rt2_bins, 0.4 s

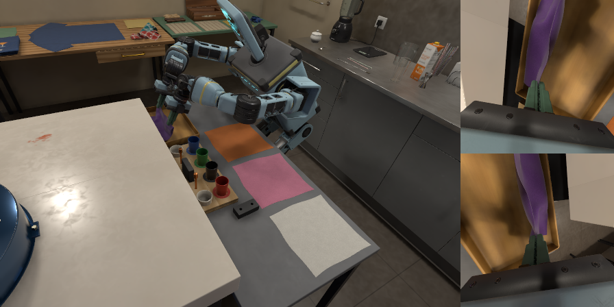R 639 -112 880, 44 0 -90, 90 1 44, 2. L 640 52 879, 44 0 -90, -90 -1 -44, 2. Base. Camera 936 1087 1604, -40 -65 -65, -88 47 7

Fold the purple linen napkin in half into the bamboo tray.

0 112 128 114 127 111 128 244 111 128 114 128 111 127 243 128 128 128
